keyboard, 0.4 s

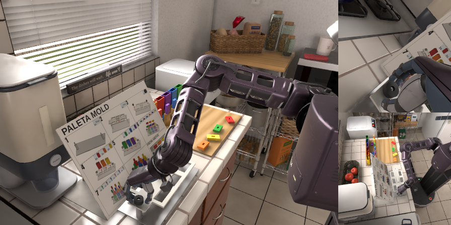R -65 565 519, 1 100 0, -98 1 21, 32, tips 12 17 104, 20 62 105, 5 62 105, -9 34 55, -18 33 49. Base. Camera 643, 2 48 88, 100 -3 0

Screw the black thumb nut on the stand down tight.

> a1 r1 w1 q13 j1 x13 thumb 0 7 0 index 0 -4 0 middle 1 -8 0 little 0 0 1
